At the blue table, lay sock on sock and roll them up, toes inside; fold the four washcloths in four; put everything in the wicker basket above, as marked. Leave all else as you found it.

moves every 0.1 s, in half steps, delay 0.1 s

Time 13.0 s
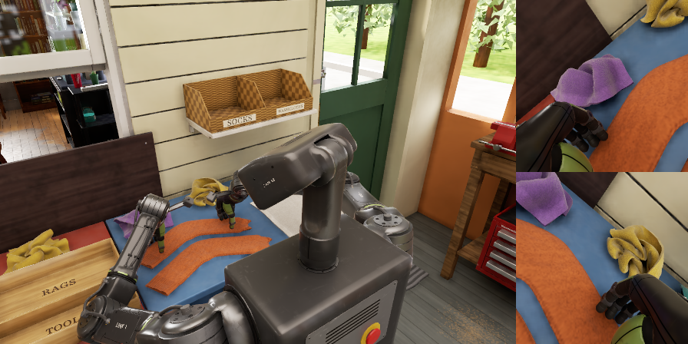C527 R471675506500600500446500584046t515516624i521577625m504577625r488578622l473580609e561630481 L420675475500600500554500416046t515484624i521423625m504423625r488422622l473420609e417654384

R501500497
R501498497
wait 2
Rt500505500i500495500m500496500r500495500l500495500 Lt500495500i500505500m500504500r500505500l500506500
hold
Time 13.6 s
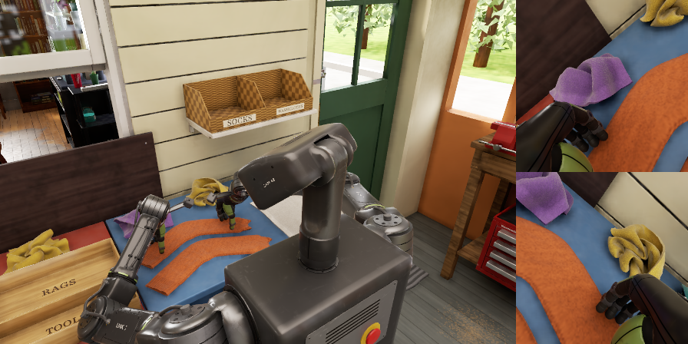C527 R471676506500600500446500584046t515516624i521577625m504577625r488578622l473580609e561631481 L420676475500600500554500416046t515484624i521423625m504423625r488422622l473420609e417654384

Rt500505500i500495500m500496500r500495500l500495500 Lt500495500i500505500m500504500r500505500l500506500
Rt500504500i500495500m500496500r500495500l500495500 Lt500496500i500504500m500504500r500505500l500505500
Rt500504500i500495500m500496500r500495500l500495500 Lt500496500i500504500m500504500r500505500l500505500
Rt500504500i500495500m500496500r500495500l500495500 Lt500496500i500504500m500504500r500505500l500505500
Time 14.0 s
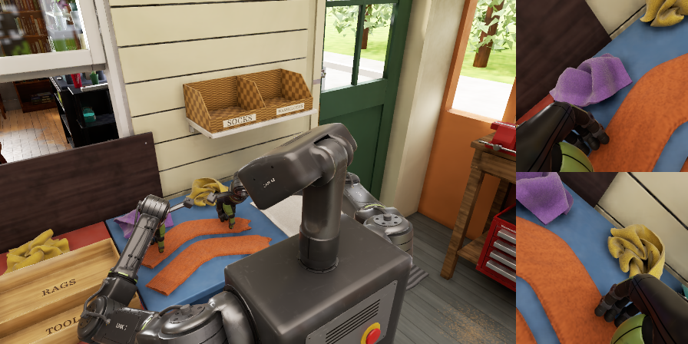C527 R471676506500600500446500584033t515523624i521570625m504571625r488571622l472572609e561631481 L420676475500600500554500416033t515477624i521430625m504429625r488430622l472429609e417654384

Rt500504500i500495500m500496500r500495500l500495500 Lt500496500i500504500m500504500r500505500l500505500
Rt500504500i500495500m500496500r500495500l500495500 Lt500496500i500504500m500504500r500505500l500505500
Rt500504500i500495500m500496500r500494500l500495500 Lt500495500i500504500m500504500r500505500l500505500
Rt500504500i500495500m500496500r500494500l500495500 Lt500495500i500504500m500504500r500505500l500505500
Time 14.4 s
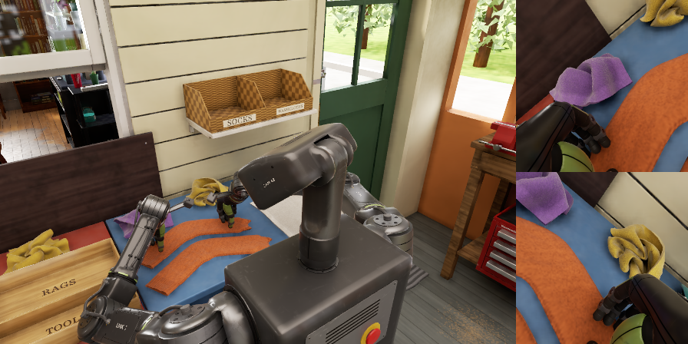C527 R471676506500600500446500584024t515527624i521564625m504567625r488565622l472567609e561631481 L420676475500600500554500416024t515473624i521434625m504433625r488435622l472434609e417654384

Rt500504500i500495500m500496500r500494500l500495500 Lt500495500i500504500m500504500r500505500l500505500
Rt500504500i500495500m500496500r500494500l500495500 Lt500495500i500505500m500504500r500505500l500505500
Rt500505500i500495500m500496500r500494500l500495500 Lt499495500i500505500m500504500r500505500l500505500
Rt500505500i500495500m500496500r500494500l500494500 Lt499495500i500505500m500504500r500506500l500505500
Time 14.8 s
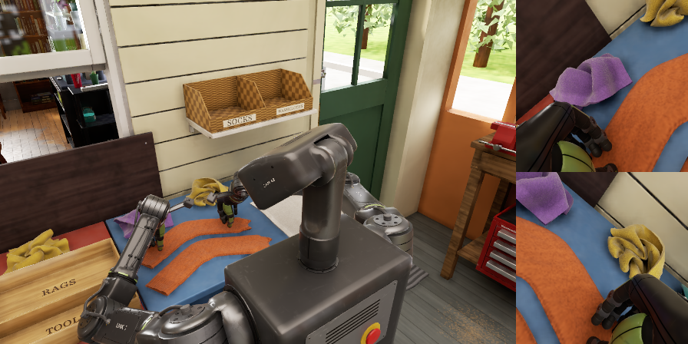C527 R471676506500600500446500584013t515532624i521558626m504562625r488557622l472560609e561631481 L420676475500600500554500416013t516467625i521439625m504438625r488442622l472441609e417654384

Rt500505500i500494500m500496500l501494500 Lt500495500i500505500m500504500r500506500l500505500
Rt500505500m500496500 Lt500495500i500505500m500504500
Rt500505500m500496500 Lt500495500i500505500m500504500
R501500497t500505500m500496500 L501500497t500496500i500504500m500504500
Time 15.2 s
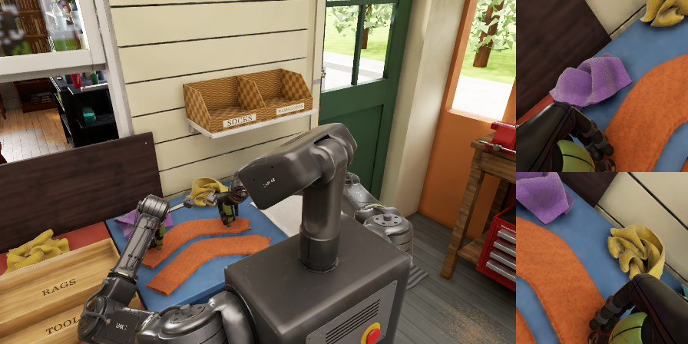C527 R471676506500600500446500584001t515538625i521552626m504557625r488551622l473553609e561631481 L420676475500600500554500416001t515461625i521446626m504444625r488449622l472447609e417654384

R502504499m500495500 L501504497m500504501
R502504499t500505499i500497499m500499500 L501504497t501495498i500504499m500501500
R502504499t501507497i500495498 L502504499t501486495i499508497m500502499
Rt501510496i499491497m500500499r500496500l500496500 Lt501493498i499505498m500500499
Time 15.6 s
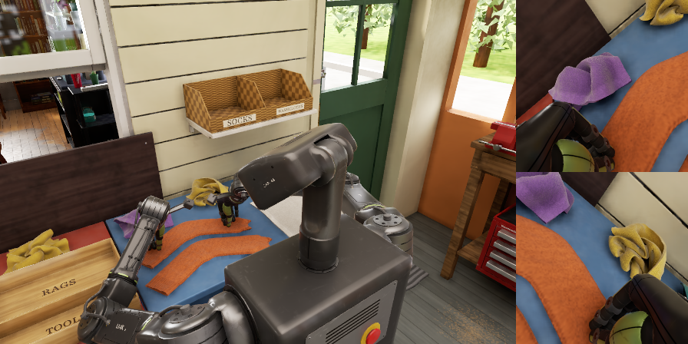C527 R471677506500600500446500584000t515541625i521552626m504552625r488551622l473553609e562631481 L420677475500600500554500416000t515458625i521448626m504448626r488449622l472447609e417654384

R501502497t502521491i498486494m500496497 Lt501495499i500504499
R499502498t504530485i497480491m500493496
R499504498 L499498498
R502506499i498481491 L499500498t501496499
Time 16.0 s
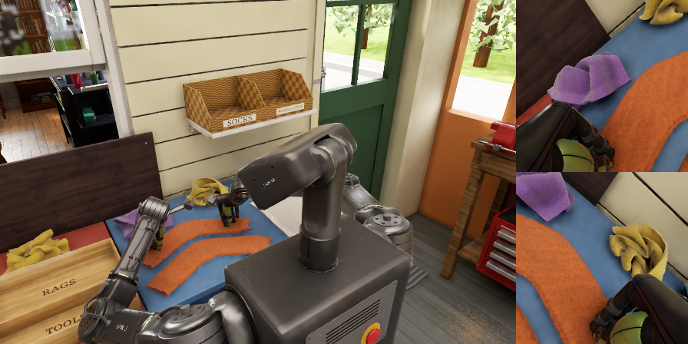C527 R471677506500600500446500584000t513546623i521550626m504552624r488548622l473549609e561631481 L420677475500600500554500416000t514457625i522448626m504447625r488449622l472447609e417655384

Lt501497499i499503499
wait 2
Lt501496498
Li500502499
R503506498
